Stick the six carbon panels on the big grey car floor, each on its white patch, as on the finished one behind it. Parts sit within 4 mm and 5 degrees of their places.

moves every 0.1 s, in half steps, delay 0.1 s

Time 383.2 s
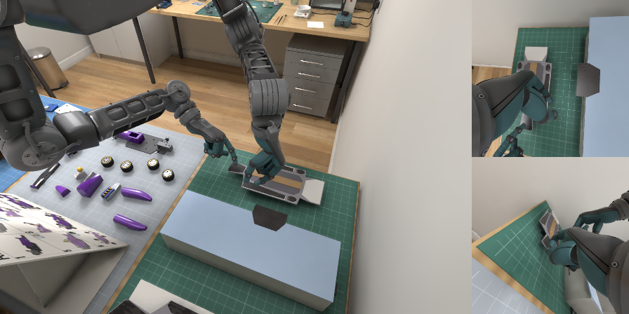C548 R480645376501589454593482468000t533578595i529610621m506540564r490538558e396585340 L507630345443575466428435477009t515470624i516436625m507456574r490460566e501580446

R500510500 L514506481488444518500e468514503
R500508500 L512506482489448515500e471512503
L509504489492466510500
L502502496
hold
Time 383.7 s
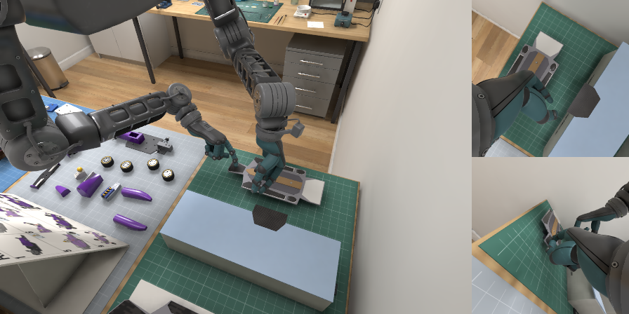C548 R480647376502589454593482468000t533578595i528610621m506540564r490538558e397585340 L510631341452565441448425459009t515470624i516436625m507456574r490460566e495583447

hold
R498504501 L503502491495478506500
R498506501 L505504479492458513500
R497508499 L497506471492460513500
Ri502498500 L493502466494470509500
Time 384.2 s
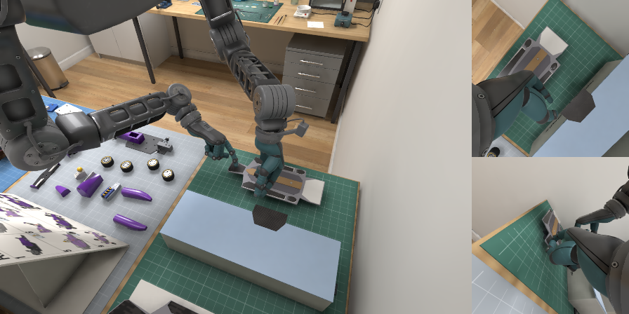C548 R480647377502589454593481468000t533578595i528611621m506540564r490538558e397585340 L511632338461560430461421454009t515470624i516436625m507456574r490460566e492584446

R499506498 L489502466496480508500
L487502470498488504500
L493502483498494501500
Ri503497501
hold
